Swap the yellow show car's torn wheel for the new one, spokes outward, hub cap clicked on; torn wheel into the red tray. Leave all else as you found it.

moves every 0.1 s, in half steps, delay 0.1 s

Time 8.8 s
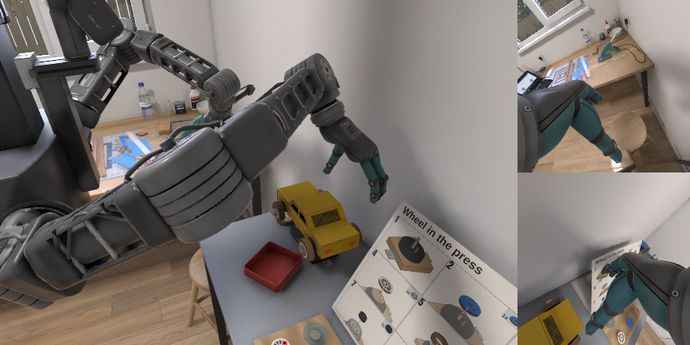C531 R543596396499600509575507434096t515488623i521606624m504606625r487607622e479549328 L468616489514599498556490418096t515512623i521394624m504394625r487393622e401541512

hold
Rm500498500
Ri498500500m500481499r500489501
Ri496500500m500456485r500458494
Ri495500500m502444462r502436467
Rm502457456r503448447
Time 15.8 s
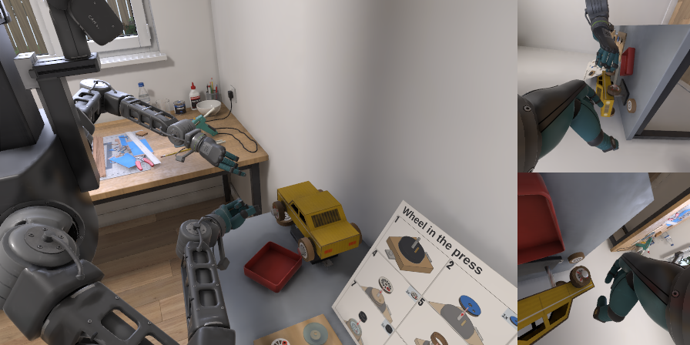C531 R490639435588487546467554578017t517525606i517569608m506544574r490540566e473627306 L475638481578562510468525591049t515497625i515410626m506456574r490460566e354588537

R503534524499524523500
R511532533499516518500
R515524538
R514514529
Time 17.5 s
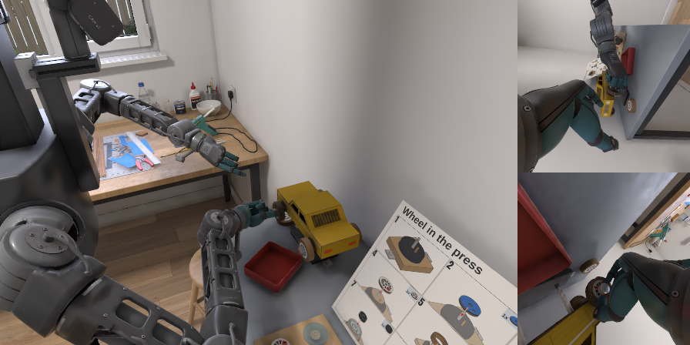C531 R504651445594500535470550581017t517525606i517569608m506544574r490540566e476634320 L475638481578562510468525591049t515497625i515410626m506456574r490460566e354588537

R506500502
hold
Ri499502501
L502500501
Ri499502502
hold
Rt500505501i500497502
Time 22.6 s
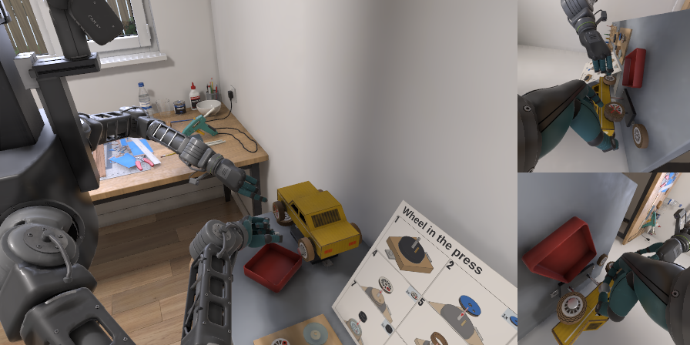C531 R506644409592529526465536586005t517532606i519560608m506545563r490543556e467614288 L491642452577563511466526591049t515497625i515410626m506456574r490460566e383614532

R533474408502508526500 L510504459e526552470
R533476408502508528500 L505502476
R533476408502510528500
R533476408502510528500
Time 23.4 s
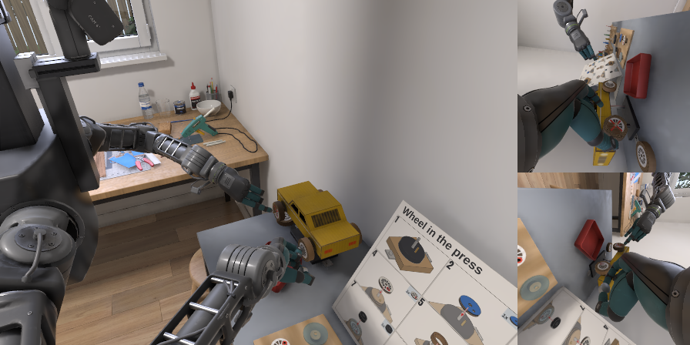C531 R517635372579559518465520591005t517532606i519560608m506545563r490543556e443589266 L494643443578562511466526591049t515497625i515410626m506456574r490460566e389625526

hold
R500500500
hold
L502502501
L516510501e507516490
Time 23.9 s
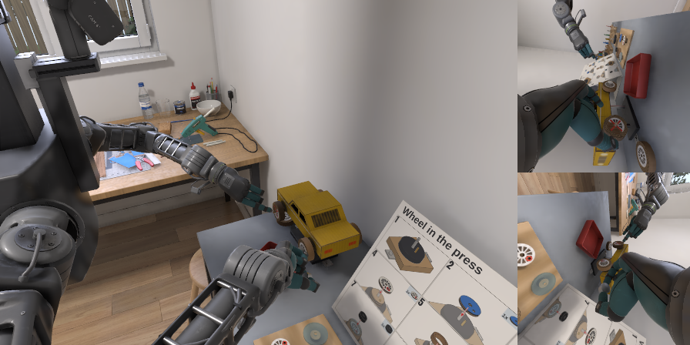C531 R519634367576563517465517592005t517532606i519560608m506545563r490543556e441588265 L494643443578562511466526591049t515497625i515410626m506456574r490460566e389625526

L531520501e513530479
L537524501e514536475
L535524502e514532475
L530522505e511528478
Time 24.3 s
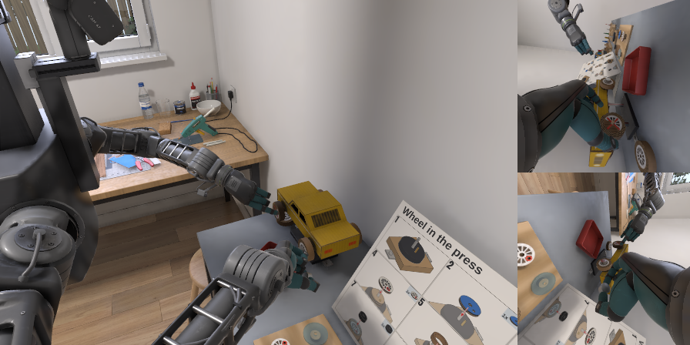C531 R519634367576563517466517592005t517532606i519560608m506545563r490543556e441588265 L499646443577562511467526591049t515497625i515410626m506456574r490460566e391630523

L524520503
L516512503
hold
hold
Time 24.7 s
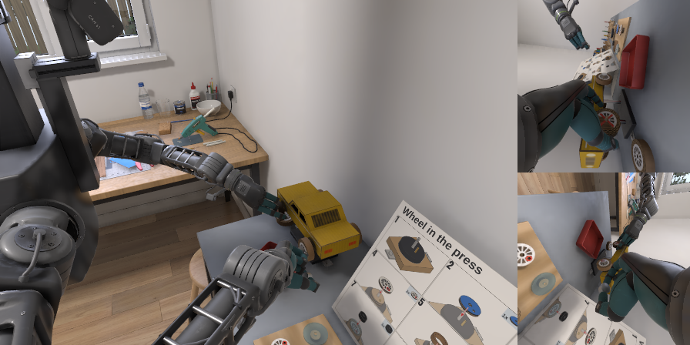C531 R519634367576563517466517592005t517532606i519560608m506545563r490543556e441588265 L504650443578562511467526591049t515497625i515410626m506456574r490460566e393634520

hold
Lt500497500i500504500
hold
Li500504500
Lt500497500i500504500
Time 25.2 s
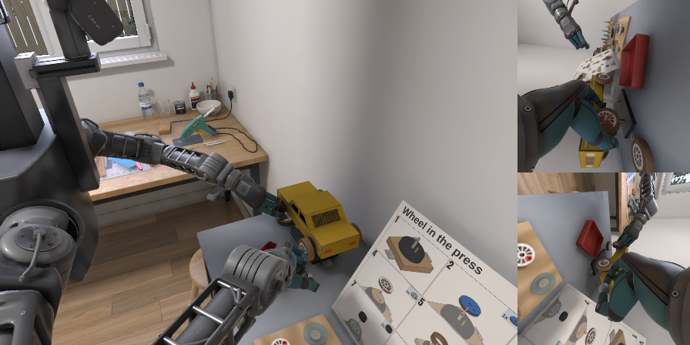C531 R519634367576563517465517592005t517532606i519560608m506545563r490543556e441588265 L504650444578562511466526591044t516494625i515414626m506456574r490460566e393634520

Li500504500
Lt500497500i500504500
Li500504500
Lt500498500i500505500
Lt500497500i500505500
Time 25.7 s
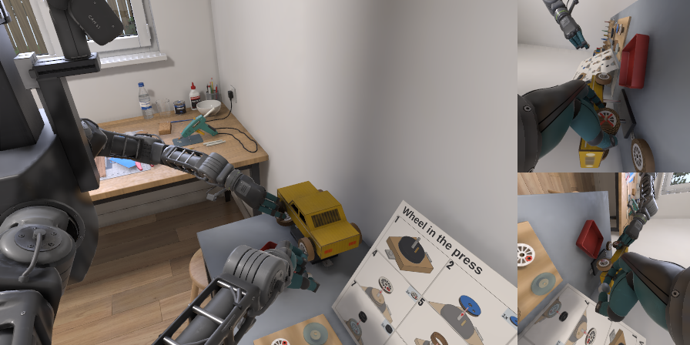C531 R519634367576563517465517592005t517532606i519560608m506545563r490543556e441588265 L504650444578562511466526591039t516492625i515418626m506456574r490460566e393634520

Li500505500
hold
Lt500489499i501512498m500500498r500500498
Lt501481498i502520496m500500497r500500497
Lt501479497i502521495
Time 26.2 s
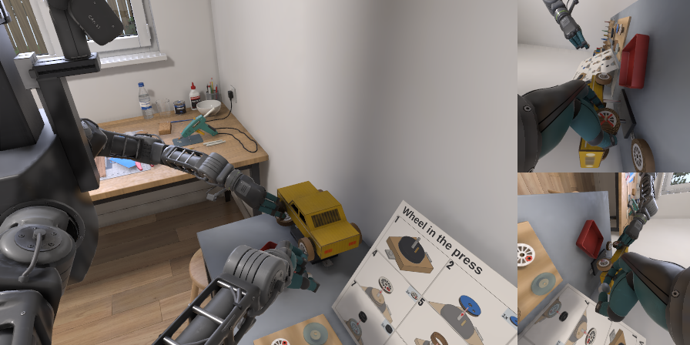C531 R519634367576563517466517592005t517532606i519560608m506545563r490543556e441588265 L504650444578562511466526591036t515490625i515422626m506456574r490460566e393634520

Rt502505498 Lt501477496i502523495m500500497r500500497
Lm500500497r500500497
Lt501477497m500500497
Lm500500497r500500497
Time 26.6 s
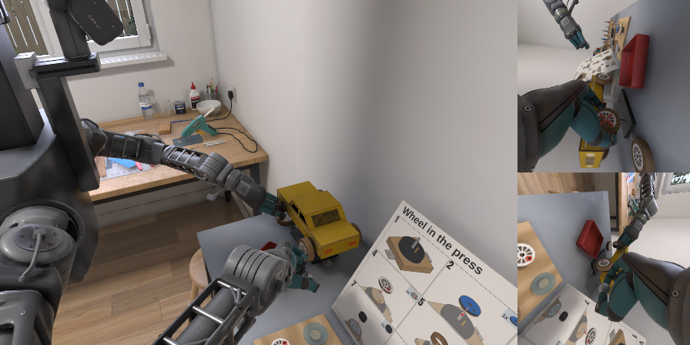C531 R519634367576563517465517592005t518532607i519560608m506545563r490543556e441588265 L504650443578562511466526591035t516490624i514423625m506456570r490460562e393634520

hold
Lm500500497r500499497
L492500498
L480500492t500477497m501500497r500499498e482524490
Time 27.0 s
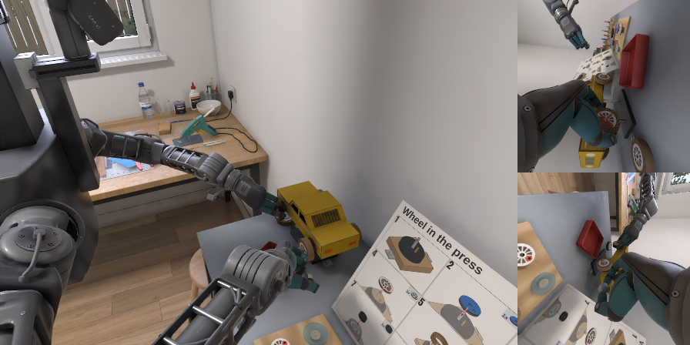C531 R519634367576563517465517592005t519532607i519560608m506545563r490543556e441588265 L504650443578562511466526591035t516490624i514423625m506456566r490459559e393634520

L468500488e472536483
L461500484m500499498r499499499e469534484
L466500481501500504500e483516493
L476500476500504515500
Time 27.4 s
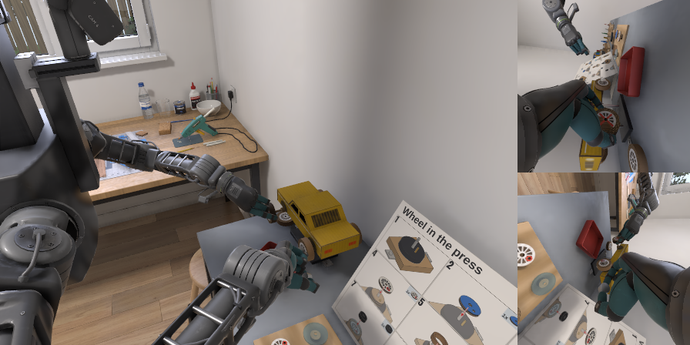C531 R519634367576563517465517592005t519532607i519560608m506545563r490543556e441588265 L497650441577562511466526591035t515490624i514423625m507456563r490458556e388639517

L489496467499506525500
L501496463497510530500
L508496461498510535500
L510498461497512537500
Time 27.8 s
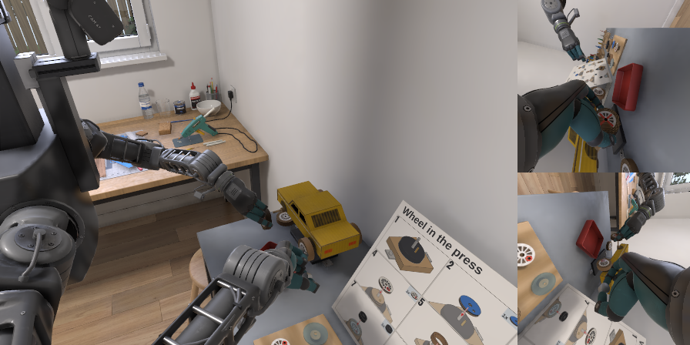C531 R519634367576563517466517592005t519532607i519560608m506545563r490543556e441588265 L495650434565575507467520592035t515489624i514423625m506455563r489458556e394638516

L508496461497512537500e571472480
L508496461497512537500
L508498461497510537500
L510498461498510535500
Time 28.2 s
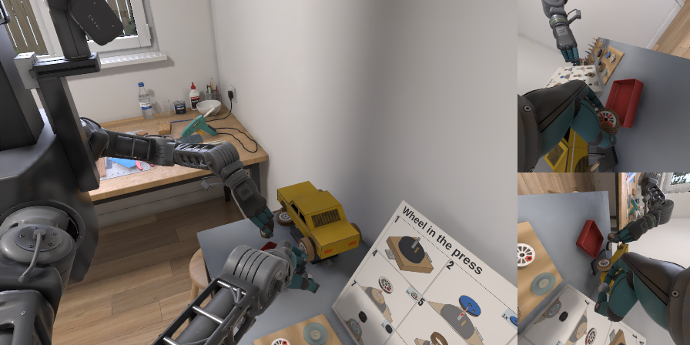C531 R519634367576563517466517592005t519532607i519560608m506545563r490543556e441588265 L496650426543590502470513595035t515489624i514423625m506455563r489458556e408633511

L510498461498512535500
L510498461497512537500
L510500461499510537500
L508500461500510535500
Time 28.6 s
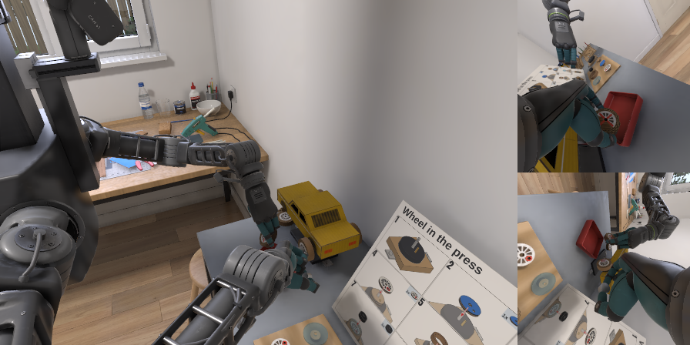C531 R519634367576563517466517592005t519532607i519560608m506545563r490543556e441588265 L496651417518598498476506597035t515489624i514423625m506455563r489458556e421629502

L509500459498512535500
L510502461498512535500
L509502465499508531500
Rt500506497 L506500473499506525500
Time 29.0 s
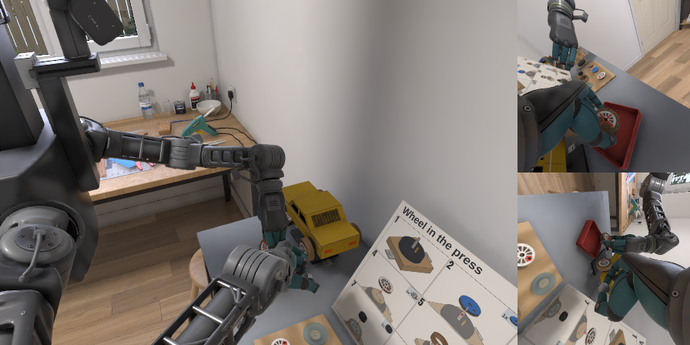C531 R519634367576563516466517592005t519532607i519560608m506545563r490543556e441588265 L497651409492600498483501598035t515489624i514423625m506455563r489458556e432625490

L503500484499504516500
L502500494
L501500498
hold
